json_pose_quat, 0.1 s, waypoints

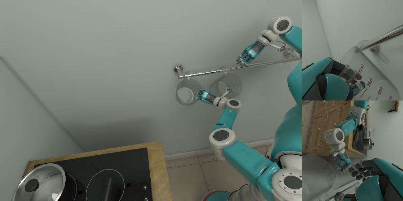R 279 -291 247, 38 -6 -92, 11 99 -1, 36, tips 10 8 82, 14 53 82, 3 53 83, -8 54 80, -18 56 72. L 404 -173 104, 76 -38 -53, -65 -41 -64, 0, tips 12 -23 82, 14 -35 82, 3 -31 82, -8 -30 79, -19 -42 71. Camera 185 382 687, 48 -49 -73, -78 -62 -10
{"right": {"position": [0.279, -0.291, 0.247], "rotation": [0.193, 0.054, 0.979, -0.018], "gripper": 0.036, "thumb": [0.010, 0.008, 0.082], "index": [0.014, 0.053, 0.082], "middle": [0.003, 0.053, 0.083], "ring": [-0.008, 0.054, 0.080], "little": [-0.018, 0.056, 0.072]}, "left": {"position": [0.404, -0.173, 0.104], "rotation": [0.093, -0.692, 0.535, -0.476], "gripper": 0.000, "thumb": [0.012, -0.023, 0.082], "index": [0.014, -0.035, 0.082], "middle": [0.003, -0.031, 0.082], "ring": [-0.008, -0.030, 0.079], "little": [-0.019, -0.042, 0.071]}}

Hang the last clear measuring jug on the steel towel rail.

{"right": {"position": [0.280, -0.291, 0.247], "index": [0.014, 0.054, 0.082], "ring": [-0.008, 0.055, 0.080]}, "left": {"position": [0.404, -0.173, 0.105], "rotation": [0.095, -0.690, 0.537, -0.476], "gripper": 0.012, "thumb": [0.010, -0.012, 0.082], "index": [0.014, -0.045, 0.082], "middle": [0.003, -0.043, 0.082], "ring": [-0.009, -0.043, 0.079], "little": [-0.019, -0.053, 0.072]}}
